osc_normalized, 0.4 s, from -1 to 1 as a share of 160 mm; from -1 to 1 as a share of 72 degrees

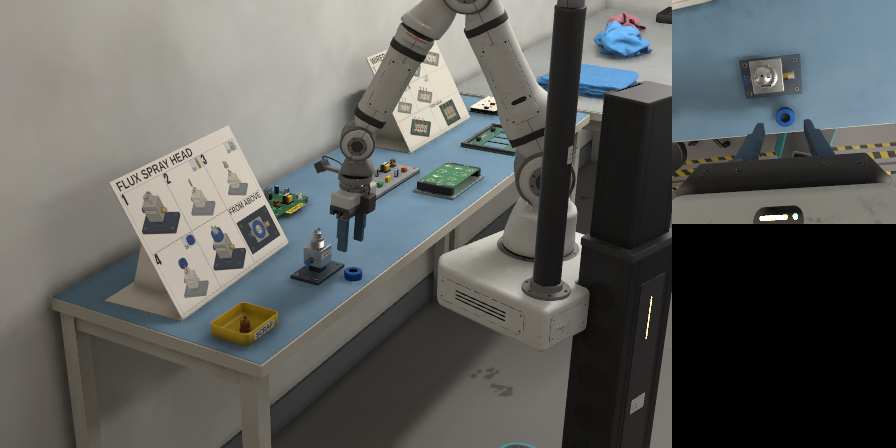R 353 253 87, 7 2 -100, 29 -96 0, 56. Camera -1068 1532 918, 70 -61 -38, -66 -75 0

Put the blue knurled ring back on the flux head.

[-0.016, -0.006, -0.210, -0.008, 0.024, -0.002, -0.01]
